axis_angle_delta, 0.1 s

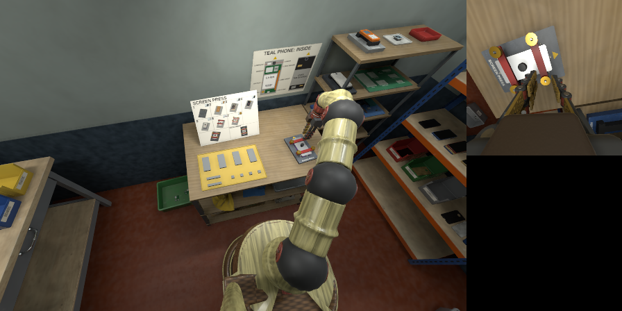R 712 -371 88, 0 0 -100, 100 -5 0, 34. Base. Camera 51 178 967, 53 -6 -85, -11 -99 0

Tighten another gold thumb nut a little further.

position: 0.1 -1.0 -0.1; rotation: 0.00 -0.01 1.00 20.7
base: 0.0 0.0 0.0
